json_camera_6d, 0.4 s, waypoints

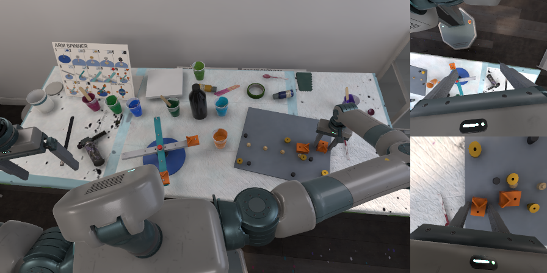R 547 42 1178, 7 51 86, -93 -28 24, 54. L -427 91 696, 7 51 86, -98 19 -3, 128. Base. Camera 1098, -7 -51 -86
{"right": {"position": [0.547, 0.042, 1.178], "rotation": [-0.360, 0.814, -0.456, -0.930, -0.279, 0.238], "gripper": 0.054}, "left": {"position": [-0.427, 0.091, 0.696], "rotation": [0.180, 0.838, -0.516, -0.981, 0.189, -0.035], "gripper": 0.128}, "base": [0.000, 0.000, 0.000]}

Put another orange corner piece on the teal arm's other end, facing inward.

{"right": {"position": [0.547, 0.040, 1.174], "rotation": [-0.360, 0.814, -0.456, -0.931, -0.279, 0.237], "gripper": 0.001}, "left": {"position": [-0.427, 0.091, 0.696], "rotation": [0.180, 0.838, -0.515, -0.981, 0.189, -0.034], "gripper": 0.128}, "base": [0.000, 0.000, 0.000]}
